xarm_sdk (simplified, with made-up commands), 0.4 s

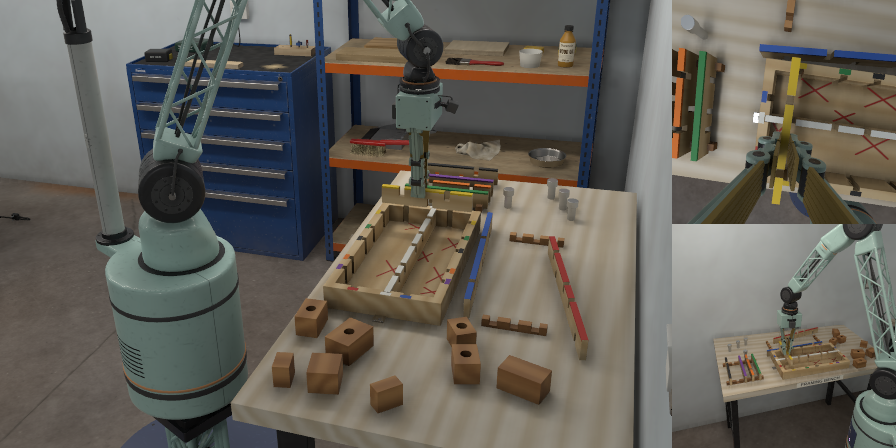R 512 -303 964, 2 1 -100, -90 -43 -2, 11. Base. Camera -787 -1360 1682, 62 65 -44, 71 -71 -4
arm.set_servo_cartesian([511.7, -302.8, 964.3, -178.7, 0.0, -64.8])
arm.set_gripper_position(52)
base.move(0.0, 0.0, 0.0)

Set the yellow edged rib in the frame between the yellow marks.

arm.set_servo_cartesian([500.9, -307.3, 950.9, -180.0, 0.0, -64.7])
arm.set_gripper_position(1)
base.move(0.0, 0.1, 0.0)
